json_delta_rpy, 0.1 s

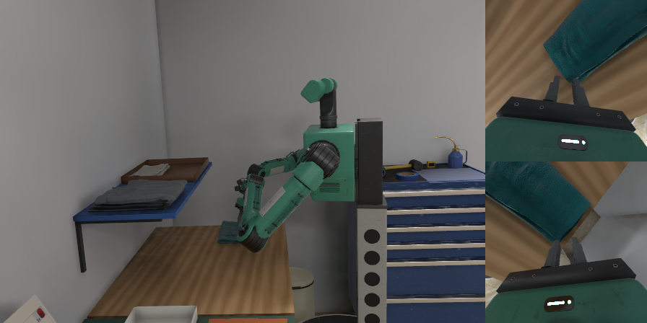R 502 -240 96, 33 5 -94, 82 -50 27, 24. L 463 -5 95, 33 6 -94, -62 -74 -26, 26. Base. Camera -27 1944 753, 23 -96 -18, -97 -23 -5

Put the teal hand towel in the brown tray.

{"right": {"position": {"x": 3.5, "y": -0.7, "z": -0.4}, "rotation": {"roll": 0.6, "pitch": 1.9, "yaw": -3.7}}, "left": {"position": {"x": 3.1, "y": 0.7, "z": -0.1}, "rotation": {"roll": -1.6, "pitch": 1.3, "yaw": 3.7}}}
